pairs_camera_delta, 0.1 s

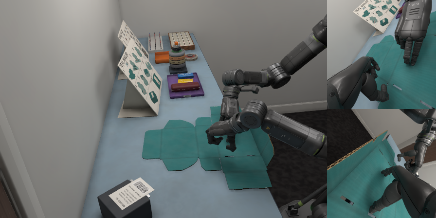R 262 92 1246, -21 87 45, 1 46 -89, 96, tips 15 -12 123, 24 106 124, 6 105 126, -10 40 67, -22 39 60. L 206 136 1105, 0 84 54, 77 35 -53, 29, tips 16 -17 107, 16 -77 107, 6 -44 74, -10 -40 66, -21 -39 60. Base. Camera 1617, -8 -87 -48

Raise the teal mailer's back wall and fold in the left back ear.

R: position x=+4 y=+11 z=+10 rotation rx=+1.2 ry=+0.2 rz=-1.0 grip=-8 thumb thumb_x=+4 thumb_y=+4 thumb_z=+2 index index_x=+3 index_y=-4 index_z=+2 middle middle_x=+0 middle_y=+0 middle_z=+0 ring ring_x=+0 ring_y=+0 ring_z=+0 little little_x=+0 little_y=+0 little_z=+0 | L: position x=-10 y=+15 z=-12 rotation rx=+0.5 ry=+8.5 rz=+4.2 grip=-1 thumb thumb_x=-1 thumb_y=+1 thumb_z=+0 index index_x=+0 index_y=+0 index_z=+0 middle middle_x=+0 middle_y=+0 middle_z=-1 ring ring_x=+0 ring_y=-1 ring_z=-1 little little_x=+0 little_y=+0 little_z=+0 | base forward=+0 left=+0 turn_left=+0.0
